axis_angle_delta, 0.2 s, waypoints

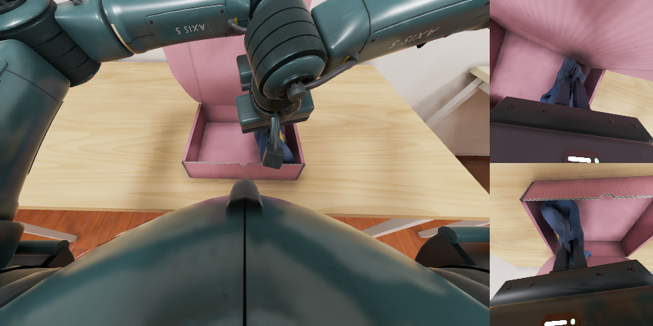R 368 -53 917, 47 -8 -88, -12 98 -16, 9. L 479 -50 919, 37 -7 -92, 14 -98 14, 8. Base. Head 0 55. Camera 101 0 1167, 57 0 -82, 0 -100 0

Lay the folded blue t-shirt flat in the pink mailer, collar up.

right position: 0.1 1.5 -1.0; rotation: -0.90 0.10 0.42 0.6; gripper: 0.0
left position: 0.0 1.4 -1.0; rotation: -1.00 -0.01 0.00 0.5; gripper: 0.4
base: 0.0 0.0 0.0
